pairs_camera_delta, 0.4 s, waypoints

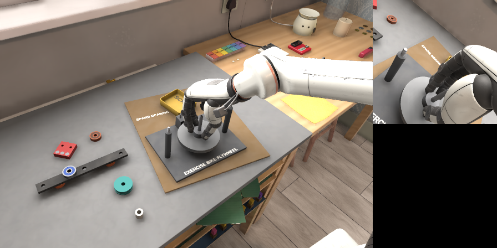R 36 14 796, -8 71 70, -67 -56 48, 22, tips 20 42 176, 33 85 178, 7 86 178, -14 61 80, -31 59 72. Base. Camera 641, 7 -71 -70

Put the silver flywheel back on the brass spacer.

position x=+1 y=-4 z=-4 rotation rx=+0.3 ry=-0.1 rz=-0.6 grip=+4 thumb thumb_x=+0 thumb_y=-3 thumb_z=+0 index index_x=+0 index_y=+2 index_z=+0 middle middle_x=+0 middle_y=+3 middle_z=+0 ring ring_x=+0 ring_y=+0 ring_z=+0 little little_x=+1 little_y=-1 little_z=+0 | base forward=+0 left=+0 turn_left=+0.0
